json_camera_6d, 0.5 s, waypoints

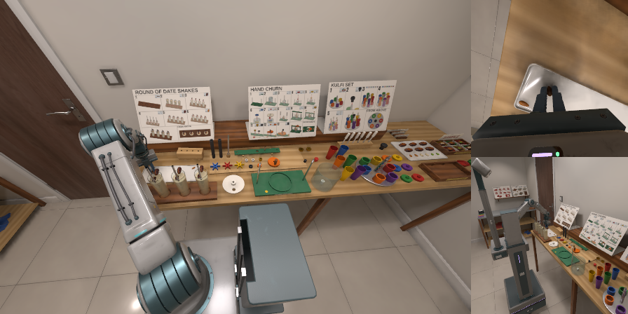R -470 77 917, 4 73 68, 83 -40 38, 10. Base. Head -95 47. Camera 736, 0 -69 -73
{"arm": {"position": [-0.470, 0.077, 0.917], "rotation": [-0.550, -0.550, 0.628, 0.834, -0.401, 0.379], "gripper": 0.010}, "base": [0.000, 0.000, 0.000], "head": [-1.654, 0.812]}

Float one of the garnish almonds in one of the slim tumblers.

{"arm": {"position": [-0.465, 0.002, 0.784], "rotation": [-0.322, -0.633, 0.704, 0.946, -0.241, 0.216], "gripper": 0.009}, "base": [0.000, 0.000, 0.000], "head": [-1.651, 0.812]}
